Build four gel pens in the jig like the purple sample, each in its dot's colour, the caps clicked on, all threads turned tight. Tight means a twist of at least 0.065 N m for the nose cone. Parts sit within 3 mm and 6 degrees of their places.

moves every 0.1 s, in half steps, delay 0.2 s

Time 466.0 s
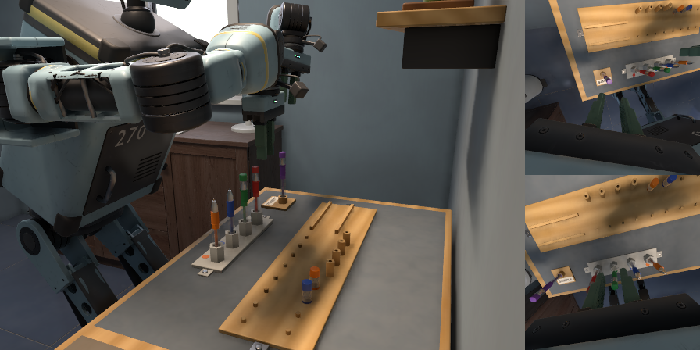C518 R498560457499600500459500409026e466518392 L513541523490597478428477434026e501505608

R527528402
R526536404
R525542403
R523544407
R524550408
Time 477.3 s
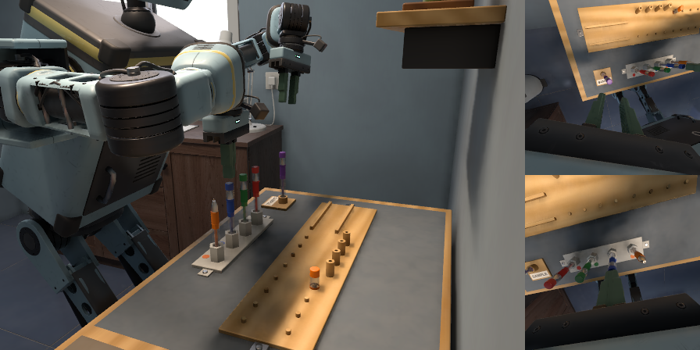C518 R479567453499600499459499409000e459523380 L513541523490597478428477434026e501505608

R563496431
R569512425
R570526422
R571532424
R566540427
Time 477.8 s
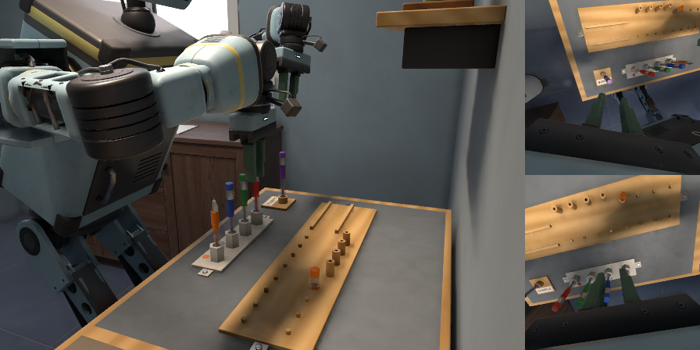C518 R494565436499600500459499409026e453522374 L513541523490597478428477434026e501505608

R563550431
R561560435e497518499
R553568442
R545576454
R533580466
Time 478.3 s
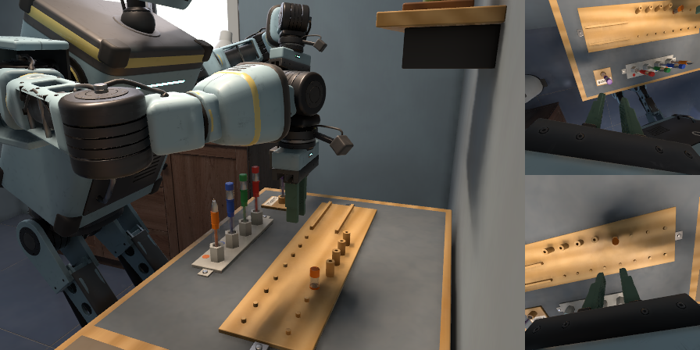C518 R511579417498600500459500409026e450528372 L513541523490597478428477434026e501505608

R519566481
R507546493
R503524501
hold
hold
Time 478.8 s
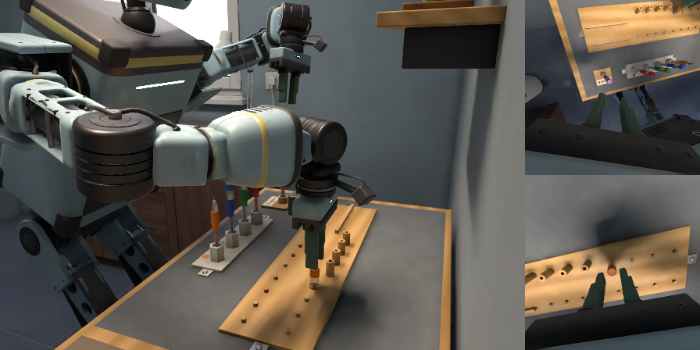C518 R518595410499600500459500409026e451535374 L513541523490597478428477434026e501505608

hold
R500510500
R500522500
R498528501
R500528500
R500522500
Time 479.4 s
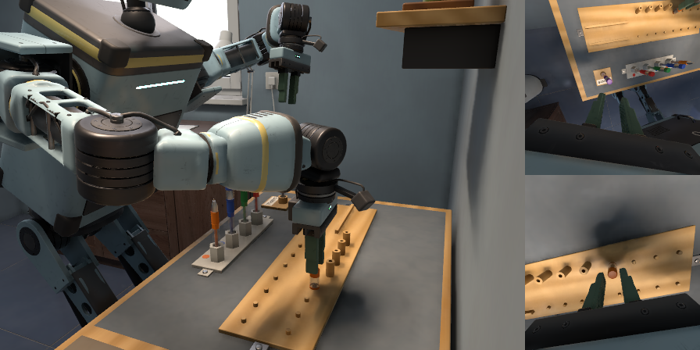C518 R518598410499600500459500409026e451537374 L513541523490597478428477434026e501505608

R500516500
hold
hold
R500500500499500498474
hold
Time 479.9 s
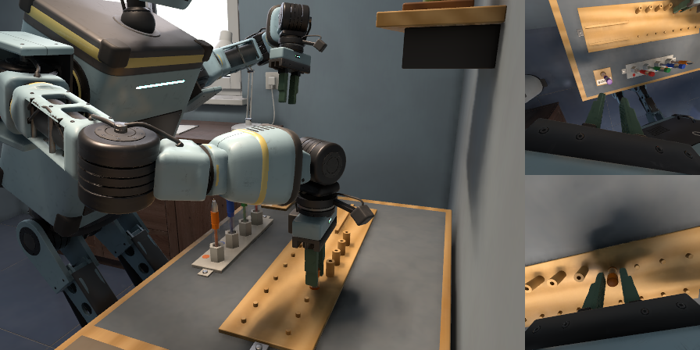C518 R518603411499600500459500409026e451539375 L513541523490597478428477434026e501505608

hold
hold
hold
hold
R497478499
R496454500
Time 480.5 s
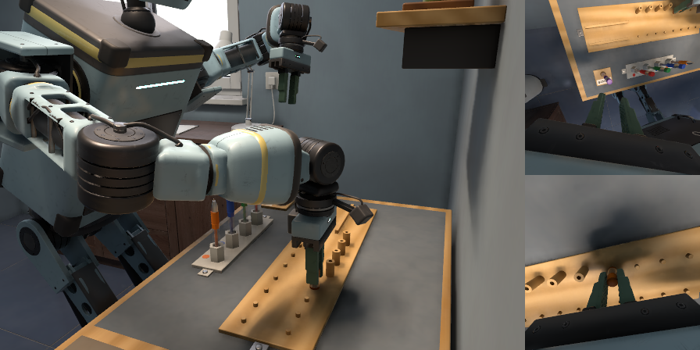C518 R518603411500600500459500409017e451539375 L513541523490597478428477434026e501505608

R488430507
R475416517
R460412527
R445418533
R433428541
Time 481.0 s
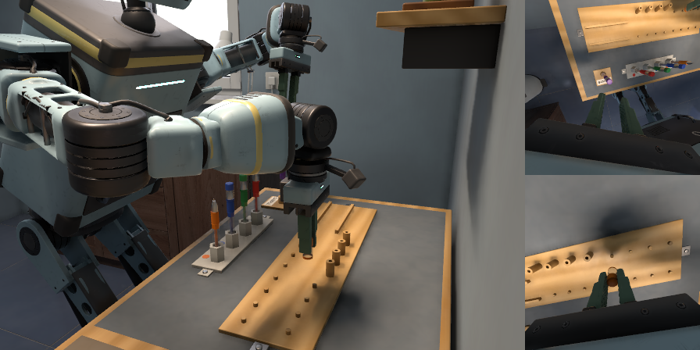C518 R514587413500600500459500409017e450533372 L513541523490597478428477434026e501505608

R427438545
R421448548
R418456550e489474490
R414466555
R414476555
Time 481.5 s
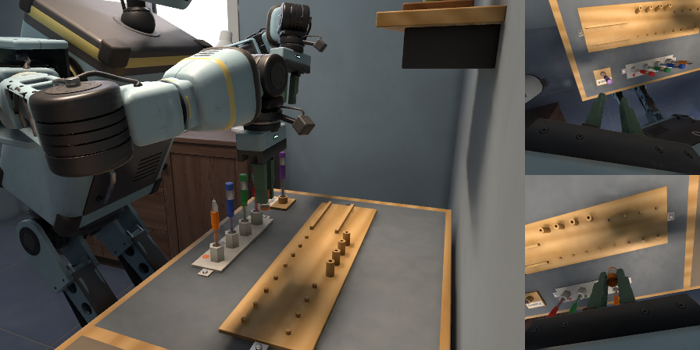C518 R496570423501600499459499409017e445525367 L513541523490597478428477434026e501505608

R418492550
R430506543
R455520530
R481526514
R494518506
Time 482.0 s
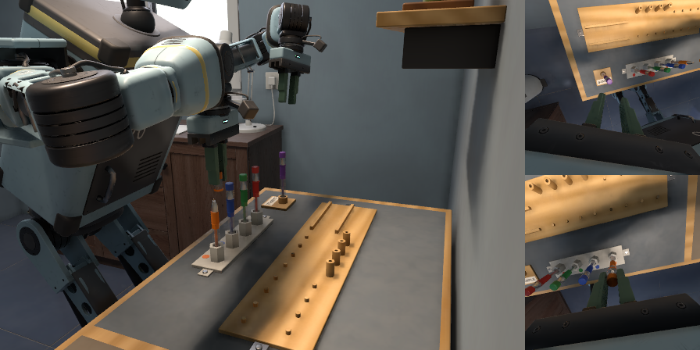C518 R473566437501600498459499409017e445522367 L513541523490597478428477434026e501505608

R498506501
hold
hold
R500510500
R500520500
R500524500
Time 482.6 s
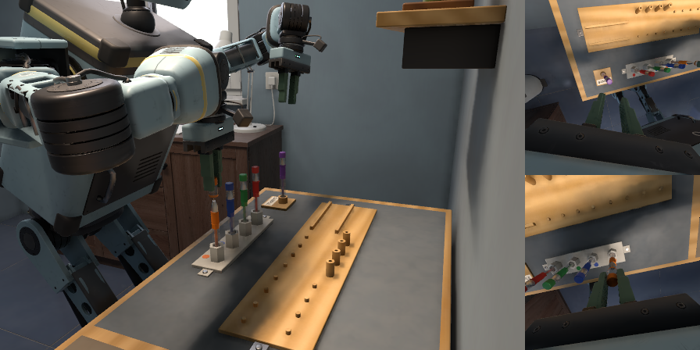C518 R472569438500600499459499409017e446525368 L513541523490597478428477434026e501505608

R500526500e498508497
R500524500
R500520500
R500514500
R499512498
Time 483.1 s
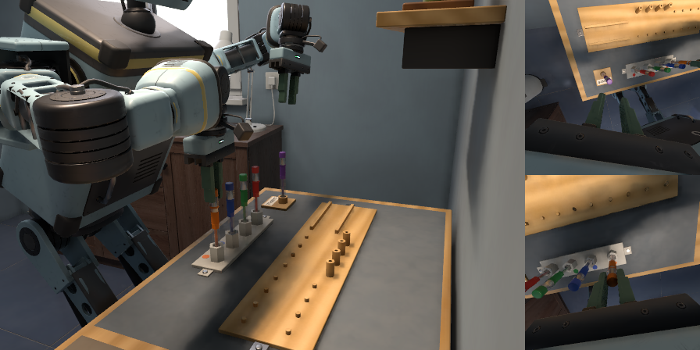C518 R472575438500600499459499409017e445528367 L513541523490597478428477434026e501506608

R499514498
R499520498
R498524497
R496524498
hold
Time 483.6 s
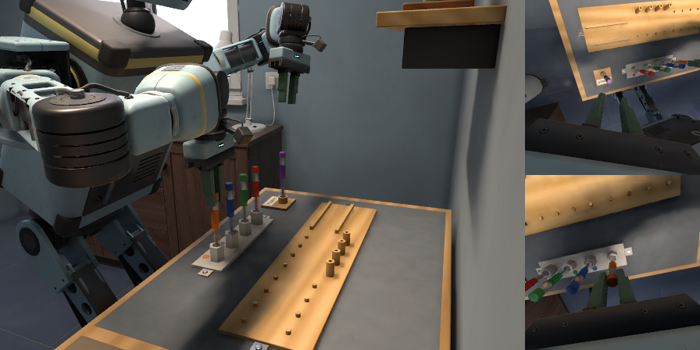C518 R472577438501600499459499409018e445529367 L512541523490597478428477434026e501505608

hold
R499514498
hold
hold
R500508500
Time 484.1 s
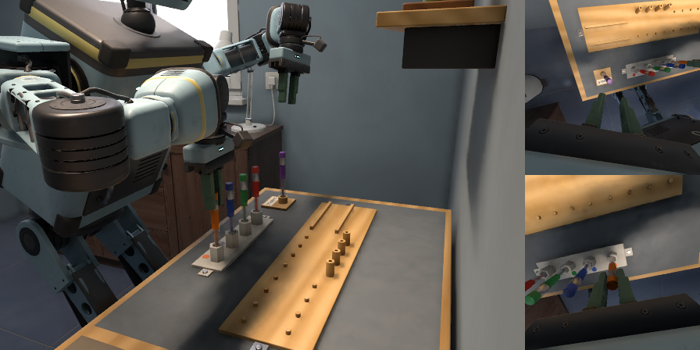C518 R472579438501600499459499409017e445530367 L512541523490597478428477434026e501506608

R503502501501500502510
R503500501500500500509
hold
hold
R500500500
hold
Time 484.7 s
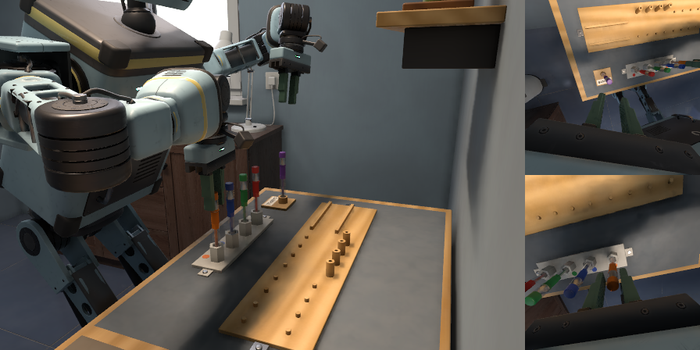C518 R472579438500600499459499409026e445530367 L513541523490597478428477434026e501506608

hold
R500480500
R500462500
R498458501501500502500
R500462500
R500478500
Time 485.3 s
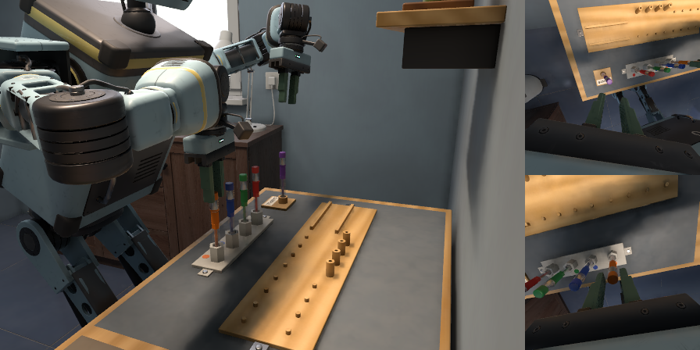C518 R472573438500600499459499409026e445528367 L513541523490597478428477434026e501505608

hold
hold
R500500500498500501474
hold
hold
hold
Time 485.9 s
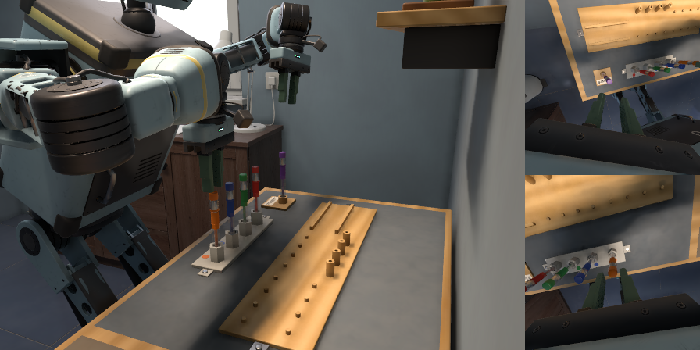C518 R472569438500600499459499409021e446525368 L513541523490597478428477434026e501505608

hold
hold
R500508500
R500514500
R499514498
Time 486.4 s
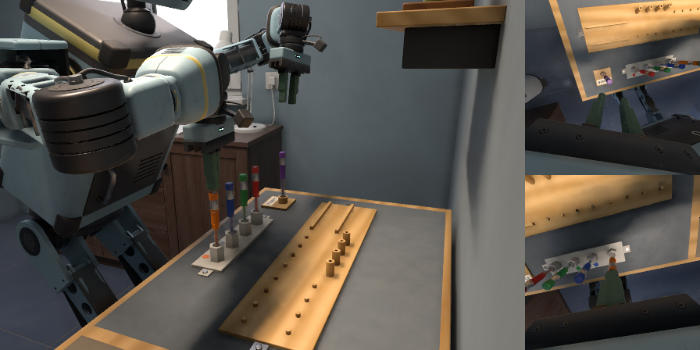C518 R472569439500600499459499409000e446525368 L513541523490597478428477434026e501505608

R499512498
R499514498
R499518498
R496522498
R496526498
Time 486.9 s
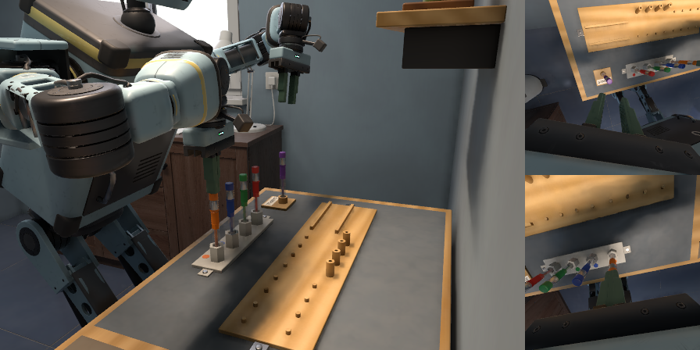C518 R472571438500600499459499409000e446526367 L512541523490597478428477434026e501505608

R498530497
R496532498
hold
hold
hold
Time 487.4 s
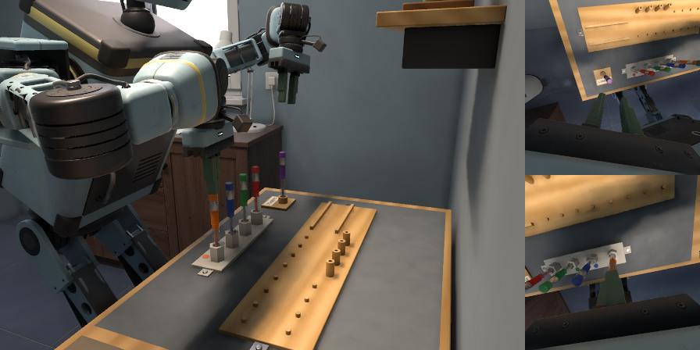C518 R472571439501600499459499409000e445526367 L512541523490597478428477434026e501505608

R498520497
R499508498
R500498500
R500488500
R501486502
R501494502
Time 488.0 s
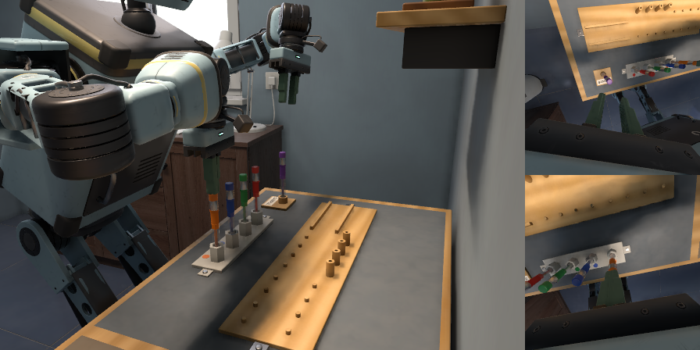C518 R472571438500600499459499409000e446526367 L513541523490597478428477434026e501506608

hold
hold
R499480498502500499526e496482498
R499458498
R498436489503496498500
